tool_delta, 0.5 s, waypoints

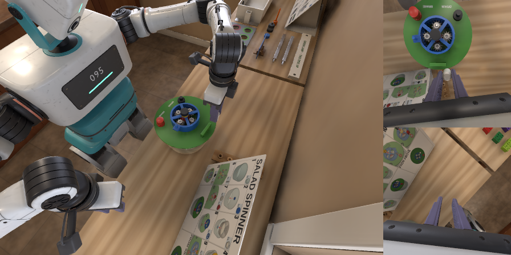R -215 543 75, 0 100 0, -100 0 -6, 28. L 75 531 365, 1 100 0, 43 0 90, 24. Base. Camera 745, -1 86 51, 100 1 0

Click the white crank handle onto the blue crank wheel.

R500500500 L586440474500501500476 B500500500
